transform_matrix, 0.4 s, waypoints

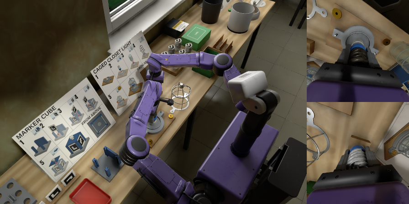R 621 -245 54, 0 0 -100, 86 51 0, 45. L 494 -54 91, 0 0 -100, -33 95 0, 44. Base. Camera 28 540 1153, 38 -49 -78, -79 -61 -1
right matrix: -0.508 0.861 -0.003 0.621 0.861 0.508 0.002 -0.245 0.003 -0.001 -1.000 0.054; gripper: 0.045
left matrix: -0.945 -0.326 -0.001 0.494 -0.326 0.945 0.002 -0.054 0.001 0.002 -1.000 0.091; gripper: 0.044
base: 0.000 0.000 0.000

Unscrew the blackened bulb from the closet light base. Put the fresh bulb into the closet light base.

right matrix: -0.509 0.861 -0.001 0.621 0.861 0.509 0.004 -0.245 0.004 0.001 -1.000 0.054; gripper: 0.039
left matrix: -0.330 -0.944 -0.002 0.494 -0.944 0.330 0.000 -0.054 0.001 0.002 -1.000 0.092; gripper: 0.039
